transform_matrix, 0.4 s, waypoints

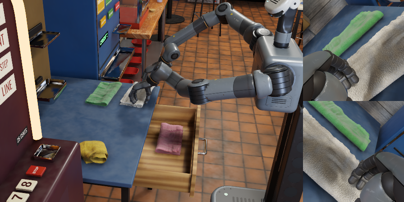R 625 -346 796, 1 0 -100, 100 0 1, 39, tips 17 19 124, 26 74 124, 6 75 124, -15 74 121. L 653 -146 792, 2 1 -100, -98 18 -2, 38, tips 17 -19 123, 26 -74 125, 6 -74 125, -15 -74 121. Base. Camera 403 1498 1705, 10 -87 -48, -99 -14 3
right matrix: 0.003 1.000 0.014 0.625 1.000 -0.003 -0.005 -0.346 -0.005 0.014 -1.000 0.796; gripper: 0.039; thumb: 0.017 0.019 0.124; index: 0.026 0.074 0.124; middle: 0.006 0.075 0.124; ring: -0.015 0.074 0.121
left matrix: -0.176 -0.984 0.024 0.653 -0.984 0.177 0.011 -0.146 -0.015 -0.022 -1.000 0.792; gripper: 0.038; thumb: 0.017 -0.019 0.123; index: 0.026 -0.074 0.125; middle: 0.006 -0.074 0.125; ring: -0.015 -0.074 0.121
base: 0.000 0.000 0.000

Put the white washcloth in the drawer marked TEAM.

right matrix: 0.004 0.999 0.036 0.624 1.000 -0.004 -0.005 -0.348 -0.005 0.036 -0.999 0.786; thumb: 0.017 0.020 0.124; index: 0.026 0.075 0.124
left matrix: -0.175 -0.983 0.049 0.653 -0.984 0.176 0.011 -0.148 -0.020 -0.046 -0.999 0.784; gripper: 0.039; thumb: 0.017 -0.019 0.124; index: 0.026 -0.074 0.124
